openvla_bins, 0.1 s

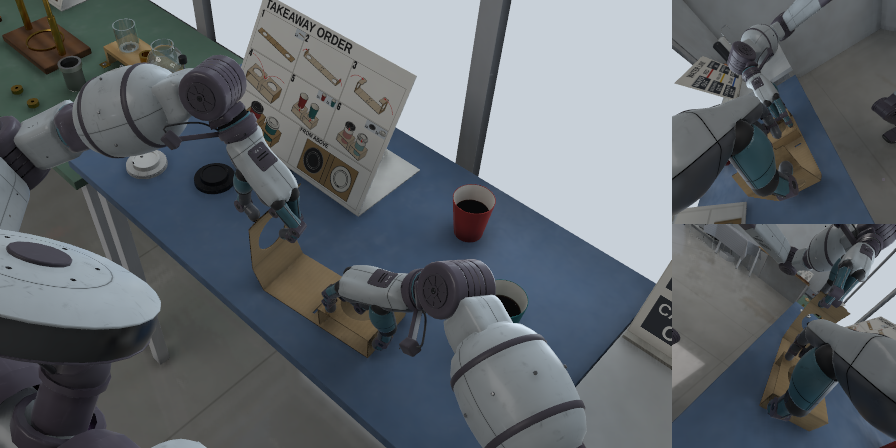R 32 164 1223, -15 58 80, -78 -57 27, 53, tips 21 8 153, 22 109 154, 9 54 93. L -109 6 1229, 1 68 74, -79 -45 42, 29, tips 24 -24 133, 24 -92 135, 8 -54 93. Base. Camera 1067, 0 -68 -73

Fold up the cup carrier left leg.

128 128 128 128 128 128 111 128 128 128 128 128 128 128 128 128 128 128 128 128 128 128 60 128 128 128 128 128 128 128 128 128 128 128 128
